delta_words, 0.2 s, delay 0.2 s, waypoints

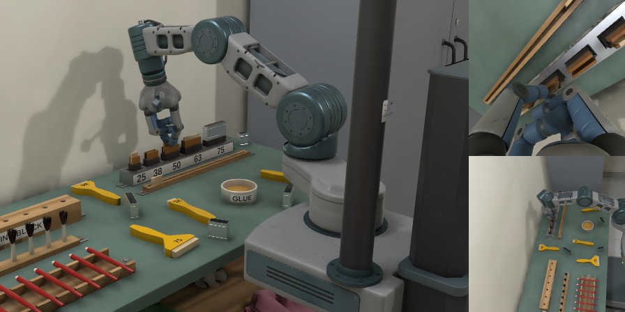R -160 531 1669, 19 97 11, -75 7 66, 0, tips 0 -10 158, -15 0 128, 0 8 157, 23 0 97. Base. Camera 615, 1 33 95, 100 -2 0

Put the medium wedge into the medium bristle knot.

R right 0 tipaway 0 open 15t500489499i497500497m500508501r501500502 B500500500
